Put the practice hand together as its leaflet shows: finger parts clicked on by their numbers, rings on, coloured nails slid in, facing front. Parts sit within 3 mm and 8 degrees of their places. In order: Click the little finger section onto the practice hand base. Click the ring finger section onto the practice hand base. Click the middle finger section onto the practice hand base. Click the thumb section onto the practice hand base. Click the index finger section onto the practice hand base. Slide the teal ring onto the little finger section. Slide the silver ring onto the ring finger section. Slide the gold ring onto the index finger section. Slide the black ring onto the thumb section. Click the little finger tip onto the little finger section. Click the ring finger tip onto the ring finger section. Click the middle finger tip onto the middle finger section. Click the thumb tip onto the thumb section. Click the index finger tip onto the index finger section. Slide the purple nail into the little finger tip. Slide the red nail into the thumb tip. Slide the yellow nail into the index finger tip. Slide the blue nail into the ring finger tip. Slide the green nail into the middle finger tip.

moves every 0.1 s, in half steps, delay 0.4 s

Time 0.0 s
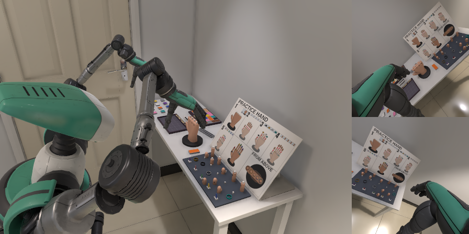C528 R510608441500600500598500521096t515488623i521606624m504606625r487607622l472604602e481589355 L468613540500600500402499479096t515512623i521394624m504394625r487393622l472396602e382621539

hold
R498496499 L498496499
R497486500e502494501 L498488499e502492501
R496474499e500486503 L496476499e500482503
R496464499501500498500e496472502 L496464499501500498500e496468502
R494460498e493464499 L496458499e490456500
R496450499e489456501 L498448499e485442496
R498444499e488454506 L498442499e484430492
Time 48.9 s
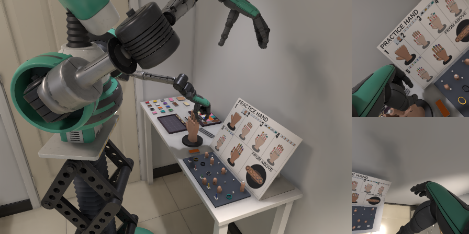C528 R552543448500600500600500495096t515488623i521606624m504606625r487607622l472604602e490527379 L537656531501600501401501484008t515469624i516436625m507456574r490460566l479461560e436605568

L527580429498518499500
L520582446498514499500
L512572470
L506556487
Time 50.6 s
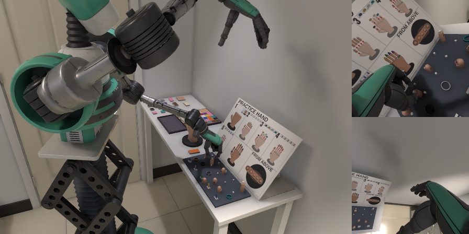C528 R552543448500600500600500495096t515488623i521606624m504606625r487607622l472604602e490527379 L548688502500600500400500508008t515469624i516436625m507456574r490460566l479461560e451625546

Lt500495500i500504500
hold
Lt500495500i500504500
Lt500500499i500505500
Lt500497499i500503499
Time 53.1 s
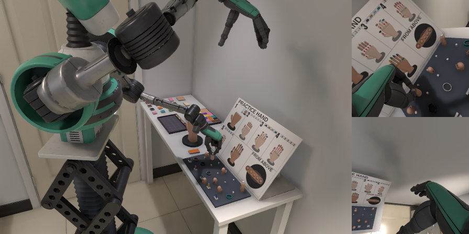C528 R552543448500600500600500495096t515488623i521606624m504606625r487607622l472604602e490527379 L548681502499600500400499507000t515462624i516443625m507455563r490458557l478458551e451624549

L427440557500472500500
L432446568500470500500
L437452576502468501500
L444460586502468501500
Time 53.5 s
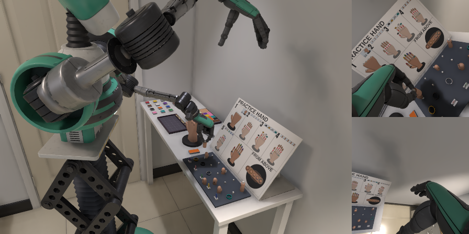C528 R552543448500600500600500495096t515488623i521606624m504606625r487607622l472604602e490527379 L537667508501600500400501494000t515462624i516443625m507455563r490458556l478458551e442618557

L452468593503470499500
L465478601501472498500
L478486607503474499500
L492496612502480501500
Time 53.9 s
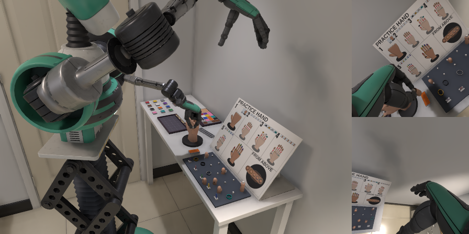C528 R552543448500600500600500495096t515488623i521606624m504606625r487607622l472604602e490527379 L523656521502600500403502474000t515462624i516443625m507455563r490458556l478458551e429608566

L504506612502486501500e472490496
L516518608e491488503
L525530602e506490509
L524546580e516498508
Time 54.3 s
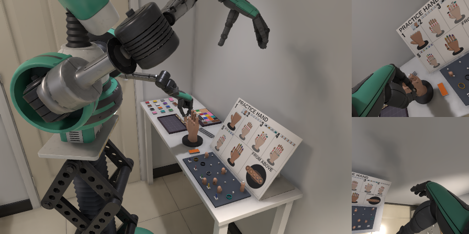C528 R552543448500600500600500495096t515488623i521606624m504606625r487607622l472604602e490527379 L516650541503600501410503456000t515462624i516443625m507455563r490458556l478458551e414603565

L522556555e518504505
L511558526e513510499
L505546508e508512495
L498528499e500510496
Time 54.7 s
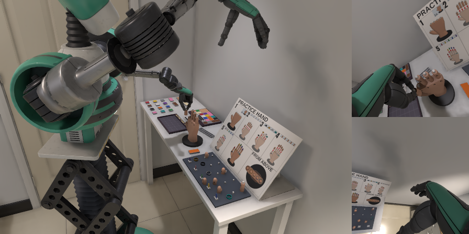C528 R552543448500600500600500495096t515488623i521606624m504606625r487607622l472604602e490527379 L517653560502600501413502451000t515462624i516443625m507455563r490458556l478458551e411601565

Le499506497
hold
hold
L500500500
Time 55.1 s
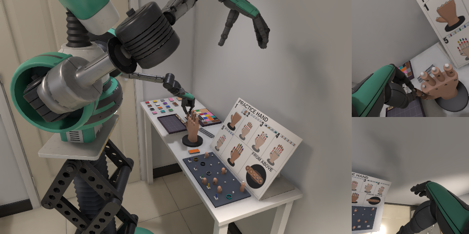C528 R552543448500600500600500495096t515488623i521606624m504606625r487607622l472604602e490527379 L520665570502600502413502451000t515462624i516443625m507455563r490458556l478458551e414602566

L500502500501504498500
L500504500499512497500
L498506499499514497500
L498504499
L500504500500504500500
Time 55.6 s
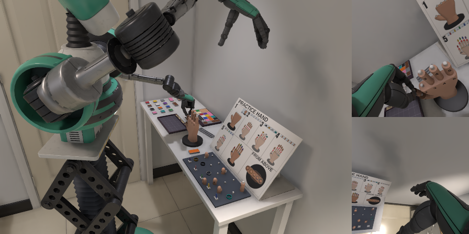C528 R552543448500600500600500495096t515488623i521606624m504606625r487607622l472604602e490527379 L520666570502600502413503451000t515462624i516443625m507455563r490458556l478458551e414603565

L500504500
L500506500
L500508500
L500508500
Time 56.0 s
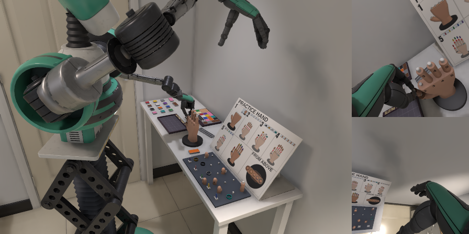C528 R552543448500600500600500495096t515488623i521606624m504606625r487607622l472604602e490527379 L520667570504600502410504457000t515462624i516443625m507455563r490458556l478458551e413602566

hold
hold
hold
L500506500
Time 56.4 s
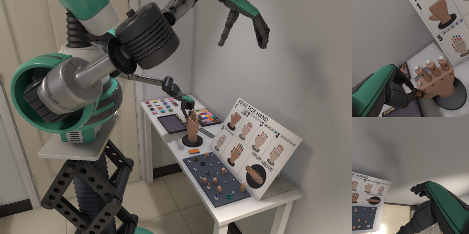C528 R552543448500600500600500495096t515488623i521606624m504606625r487607622l472604602e490527379 L520669570503600502410504458000t515462624i516443625m507455563r490458556l478458551e414602566

L500512500
L500518500
L500518500
L497520501
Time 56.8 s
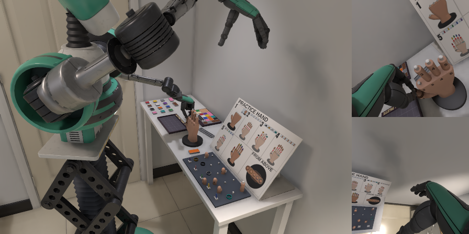C528 R552543448500600500600500495096t515488623i521606624m504606625r487607622l472604602e490527379 L520669570503600502410504458000t515462624i516443625m507455563r490458556l478458551e414602566

L496522502
hold
L497518501
L497512501
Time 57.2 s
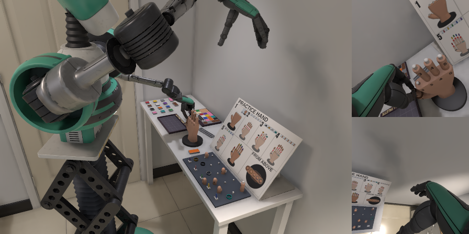C528 R551543448500600500600500495096t515488623i521606624m504606625r487607622l472604602e490527379 L521671569504600502409505458000t515462623i516443624m507455563r490458556l478458551e414603565

L497504501
L497498501
L498492499
L498492499e501490506
hold
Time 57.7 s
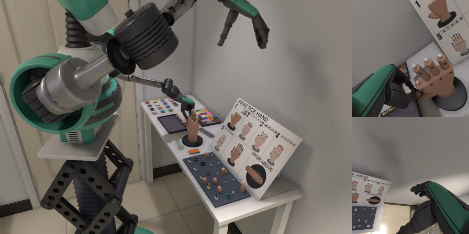C528 R551543448500600500600500495096t515488623i521606624m504606625r487607622l472604602e490527379 L520671570504600502410504458000t515462623i516443624m507455563r490458556l478458551e414603565

hold
hold
hold
Lt500497499i500503499
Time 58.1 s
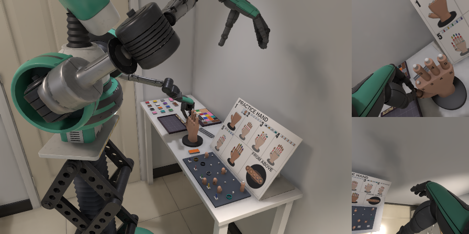C528 R552543448500600500600500495096t515488623i521606624m504606625r487607622l472604602e490527379 L520670570503600502410503457000t515462623i516443625m507455563r490458556l478458551e414602565

Lt500501500i500501500
Li500499500
Lt500502500i500498500
Lt500502500i500497500
hold
L500500500t500503500m500501503r500501502l500501502
Lt500504500m500502504r500501504l501502503
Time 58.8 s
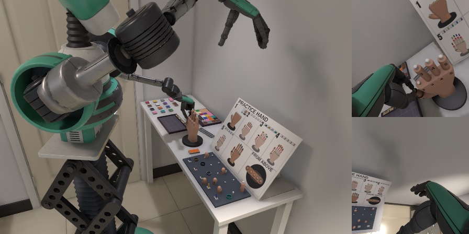C528 R552543448500600500600500495096t515488623i521606624m504606625r487607622l472604602e490527379 L520670570503600502410504458000t515463624i516442625m507455563r490458556l478458551e414602566

Lt500504501i499499501m499501508r500503505l501502506
Lr500501506l500500504
Li499499500l500500503
Lm500500502r500499503l500500502
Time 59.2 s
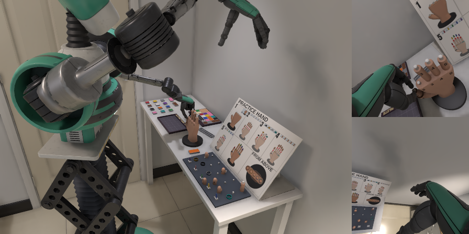C528 R552543448500600500600500495096t515488623i521606624m504606625r487607622l472604602e490527379 L520669570503600502410504458002t515465624i516439625m507455564r490458556l478458551e414602566

Lm500500502r500500502
L500496500t501501500i500499500m500500502r500500502
L500478500m500500502l500500501
L498456499t500501500r500500501
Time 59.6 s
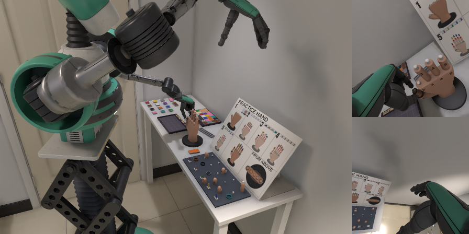C528 R552543448500600500600500495096t515488623i521606624m504606625r487607622l472604602e490527379 L520669570503600502410504458006t515469624i515438626m506456571r490460563l478460557e414602566

L499426497
L502406494l501501501
L510404478
L518418457e524480518
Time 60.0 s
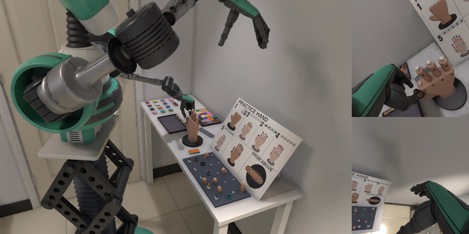C528 R552543448500600500600500495096t515488623i521606624m504606625r487607622l472604602e490527379 L520668570503600502410504457007t515469625i515437625m506456573r490460565l478460558e414601566

L534450429499502502500
L545478408
L550498397499502502500
L548504397499502502500
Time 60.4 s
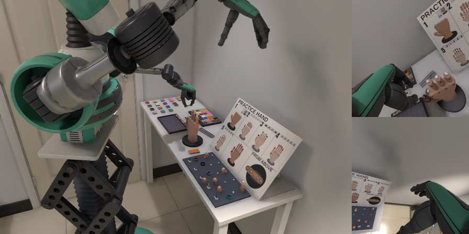C528 R552543448500600500600500495096t515488623i521606624m504606625r487607622l472604602e490527379 L521650567504600502410504457008t515470624i515437625m506457574r490460566l479461560e412598567

L542508410
L534508429499500502500e580494502
L532508435e559546479
L538514422e557592453
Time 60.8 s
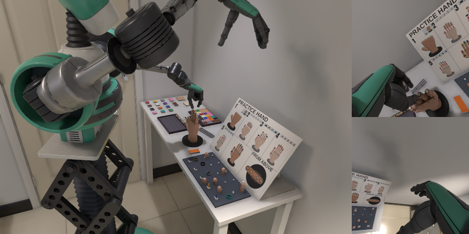C528 R552543448500600500600500495096t515488623i521606624m504606625r487607622l472604602e490527379 L530645549503600501409503458008t515470624i515437625m506457574r490460566l479461560e426594573

L545516405
L550520397500502500500
L551520395
L550524397500502500500
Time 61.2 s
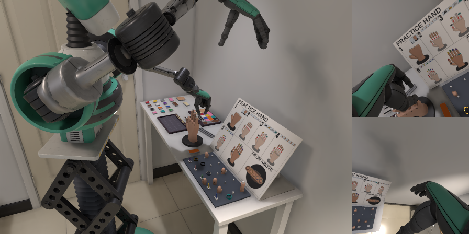C528 R552543448500600500600500495096t515488623i521606624m504606625r487607622l472604602e490527379 L538647533502600501409502459008t515470624i515437625m506457574r490460566l479461560e442593574

L549526398499502502500
L548528400
L548530400498502499500
L547534402498502499500
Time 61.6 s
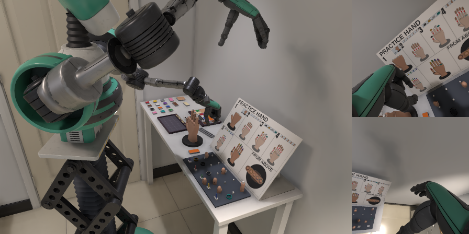C528 R552543448500600500600500495096t515488623i521606624m504606625r487607622l472604602e490527379 L546650515501600501408502460008t515470624i515437625m506457574r490460566l479461560e456612559

L547538402498502499500
L548542405500502500500e549504417
L548546405
L545552408498502499500
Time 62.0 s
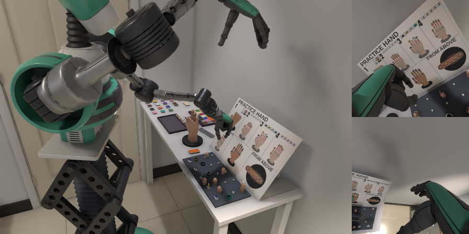C528 R552543448500600500600500495096t515488623i521606624m504606625r487607622l472604602e490527379 L557657492500600501408501461008t515470624i515437625m506457574r490460566l479461560e469621541

L542560413
L535566427497500501500
L528570442
L518564464498500499500
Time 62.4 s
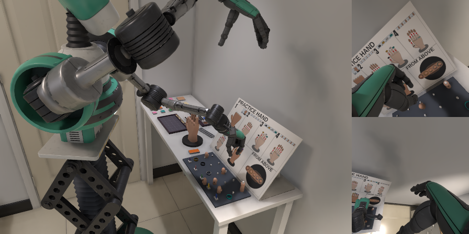C528 R552543448500600500600500495096t515488623i521606624m504606625r487607622l472604602e490527379 L567665472500600501407500463008t515470624i515437625m506457574r490460566l479461560e480622524

L509552482
L502532497
hold
hold
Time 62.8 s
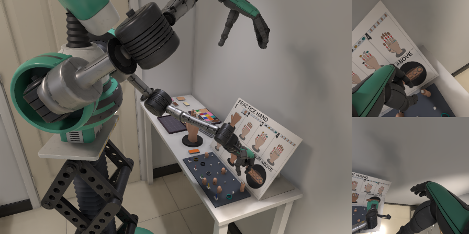C528 R552543448500600500600500495096t515488623i521606624m504606625r487607622l472604602e490527379 L574678458499600501407499464008t515470624i515437625m506457574r490460566l479461560e485620506

hold
hold
L501506503
L501510506
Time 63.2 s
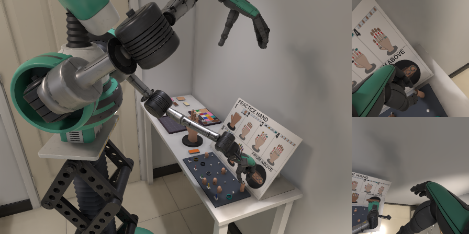C528 R552543448500600500600500495096t515488623i521606624m504606625r487607622l472604602e490527379 L575683457500600500407500464008t515470624i515437625m506457574r490460566l479461560e486620502

L501514506499500497500
L501514503
L499512502
L500508500
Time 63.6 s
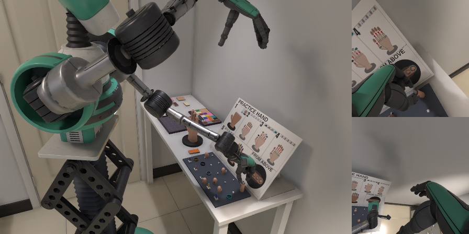C528 R552543448500600500600500495096t515488623i521606624m504606625r487607622l472604602e490527379 L575684457500600500407500464008t515470624i515437625m506457574r490460566l479461560e486620502

hold
hold
hold
Lt500495500i500505500
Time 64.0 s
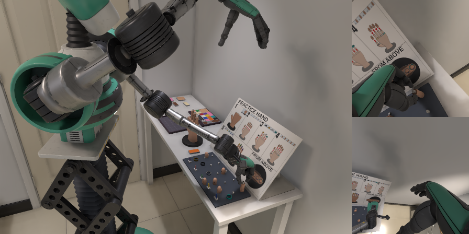C528 R552543448500600500600500495096t515488623i521606624m504606625r487607622l472604602e490527379 L575686458501600500407501464008t515470624i515437625m506457574r490460566l479461560e485620502

hold
Lt500494500i500505500
Lt500498499i500502499
Lt501494498i501506498m500500499r500500499l500500499
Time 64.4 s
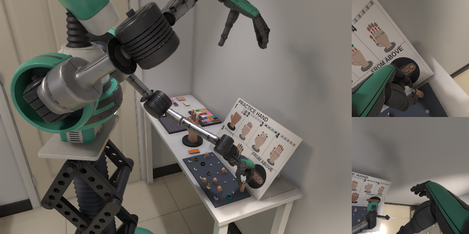C528 R552543448500600500600500495096t515488623i521606624m504606625r487607622l472604602e490527379 L575687458501600500407501464008t515470625i515437625m506457574r490460566l479461560e485620502

Lt501491497i502509497m500500497r500500497l500500497
L498498499l501500497
L498492499m500500497r500500497
L500486500t501493498i501507498m500500497r500500497l501500497
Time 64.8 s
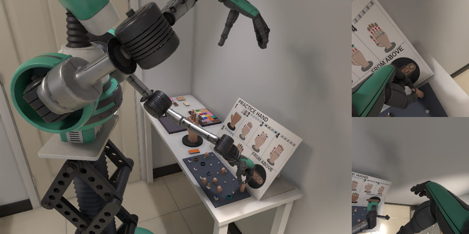C528 R552543448500600500600500495096t515488623i521606624m504606625r487607622l472604602e490527379 L575686458501600500407501464004t515467625i515440626m506457574r490460566l479461560e485620502

L501482498m500500497
L501480498m500500497r500500497
L500480500m500500497r499499498l500499499
L500484500
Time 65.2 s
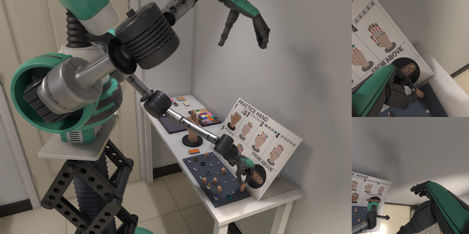C528 R552543448500600500600500495096t515488623i521606624m504606625r487607622l472604602e490527379 L575686458501600500407501464002t515466624i516441625m506456571r491460562l480461557e485620502

Lt501492498i501507498m500500497r499499498l500499499
hold
Lm500499497r500499498l500499498
hold
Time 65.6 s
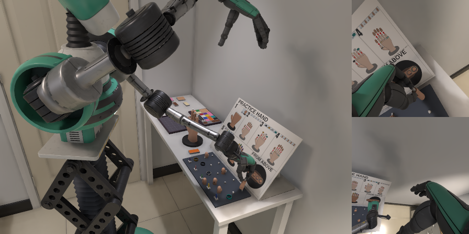C528 R552543448500600500600500495096t515488623i521606624m504606625r487607622l472604602e490527379 L575682457501600500407501464001t515465624i516442625m506456567r490460559l479460554e485620503

L500496500
L498476503i501508497r500499499l500499499
L495452508500498500500e504496524
L489424521500496500500
L480408537500496500500
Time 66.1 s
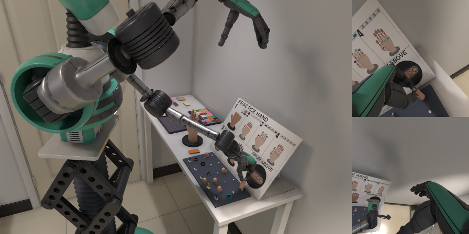C528 R552543448500600500600500495096t515488623i521606624m504606625r487607622l472604602e490527379 L575682457501600500407501464001t515464624i517442625m506455564r490459558l479459552e485620503

L472406558501494498500
L464412570503492499500
L459420581503490499500
L458428587501488498500
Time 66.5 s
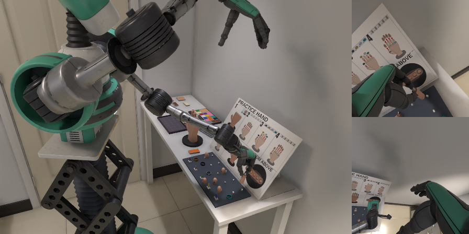C528 R552543448500600500600500495096t515488623i521606624m504606625r487607622l472604602e490527379 L574673459501600500407501463001t515465624i517442625m506455563r490458557l478458551e485620507

L453438594501488498500e470496579
L452442595503488499500
L450448599503488499500
L449454600501488498500
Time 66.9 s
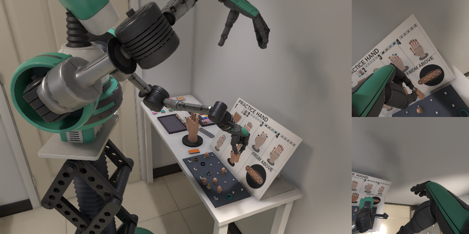C528 R552543448500600500600500495096t515488623i521606624m504606625r487607622l472604602e490527379 L568655472503600501409503458001t515465624i517442625m506455563r490458557l478458551e482621521

L448460602501488498500
L448462602504488498500
L449466605504486498500e444470576
L449470605503486499500t502491497i500507498m500500499r500499499
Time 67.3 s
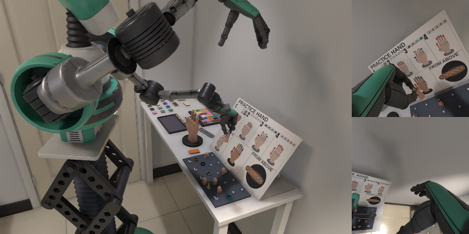C528 R552543448500600500600500495096t515488623i521606624m504606625r487607622l472604602e490527379 L559644491505600502413505451001t515465624i517442625m506455563r490458557l478458551e475620536

L448474607503486499500
L448478607501486498500
L448484607502486497500
L447488604504488498500
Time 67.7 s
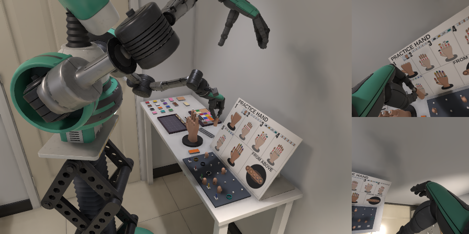C528 R552543448500600500600500495096t515488623i521606624m504606625r487607622l472604602e490527379 L550637509507600503417507445001t515465624i517442625m506455563r490458557l478458551e464617551

L448494602504488498500t500493498
L450500603504488498500
L451518602504488498500
L455536595504488498500
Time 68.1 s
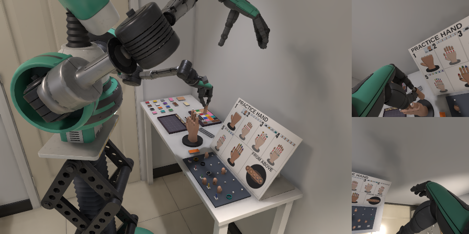C528 R552543448500600500600500495096t515488623i521606624m504606625r487607622l472604602e490527379 L538632533508600505424509436000t516464624i516442625m507455562r490457556l478458551e448608565

L469564566503490499500e438516479
L485582533e465512484
L496578509e485510490
L499560502e491510492
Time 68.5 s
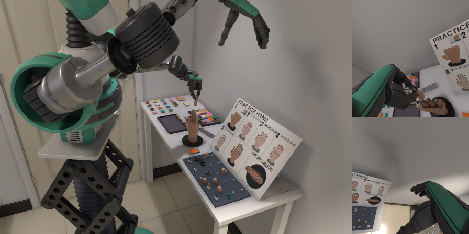C528 R552543448500600500600500495096t515488623i521606624m504606625r487607622l472604602e490527379 L528633554510599507430512430001t516464624i516442625m507455562r490457556l478458551e429604568

L500532500e496506495
Le499502497
hold
hold
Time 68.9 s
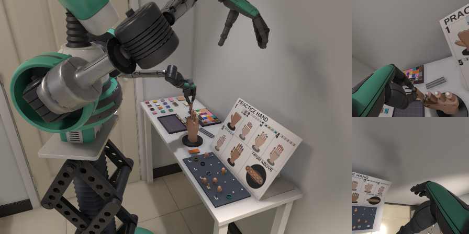C528 R552543448500600500600500495096t515488623i521606624m504606625r487607622l472604602e490527379 L523647563510599509433513427001t516464624i516442625m507455562r490457556l478458551e420607565

hold
L501504498
L502506497
hold
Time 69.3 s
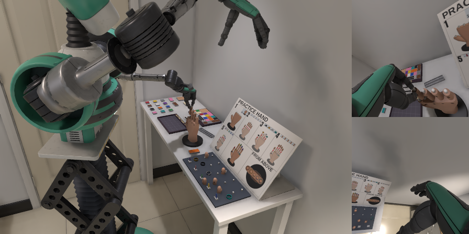C528 R552543448500600500600500495096t515488623i521606624m504606625r487607622l472604602e490527379 L523651563510599509433513427001t516464624i516442625m507455562r490457556l478458551e419607564

hold
hold
L500502500497504498500
L500506500495508497500
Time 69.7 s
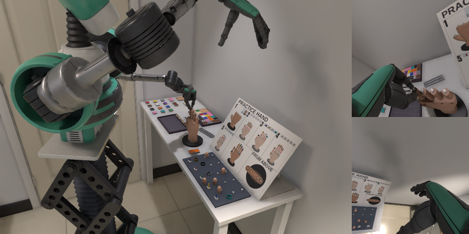C528 R552543448500600500600500495096t515488623i521606624m504606625r487607622l472604602e490527379 L524652563510599509433513427001t516464624i516442625m507455562r490457556l478458551e419608564

L499508502497508498500
L499508502
hold
hold
hold
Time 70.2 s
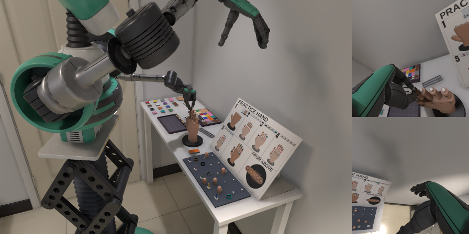C528 R552543448500600500600500495096t515488623i521606624m504606625r487607622l472604602e490527379 L524652563511599507431513429001t516464624i516442625m507455562r490457556l478458551e418608564

L500508500
L500516500
L498522499
L497526501
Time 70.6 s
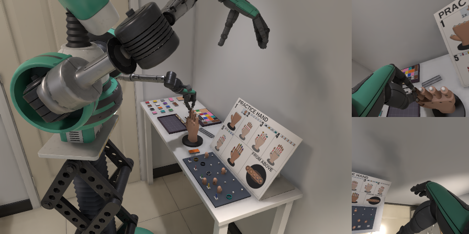C528 R552543448500600500600500495096t515488623i521606624m504606625r487607622l472604602e490527379 L524653563511599507430513430001t516464624i516442625m507455562r490457556l478458551e417607563

L496528502
L496530502
hold
L498514499
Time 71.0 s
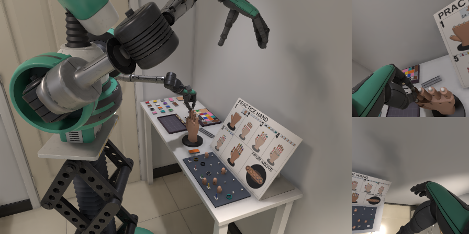C528 R551543448500600500600500495096t515488623i521606624m504606625r487607622l472604602e490527379 L524654563513599507430514430000t516463624i516441625m507455562r490457556l478458551e417608563

L498508499
L498500499e501492506
L498494499
L500488500
